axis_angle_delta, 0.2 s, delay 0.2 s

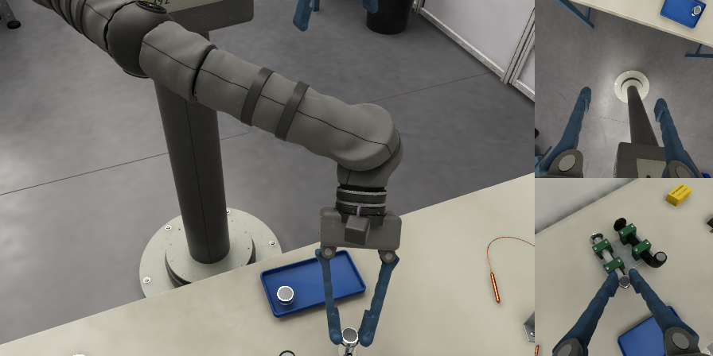R 795 -36 104, 55 -34 -77, -52 -86 1, 21. L 374 182 311, 0 0 -100, 0 -100 0, 124. Camera 1003 -262 698, -62 31 -72, 45 89 0

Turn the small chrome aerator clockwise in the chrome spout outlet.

right position: 0.0 -0.1 -0.1; rotation: 0.03 -0.05 1.00 4.3; gripper: 3.3
left position: 0.0 0.0 0.0; rotation: -0.88 -0.48 -0.05 0.1
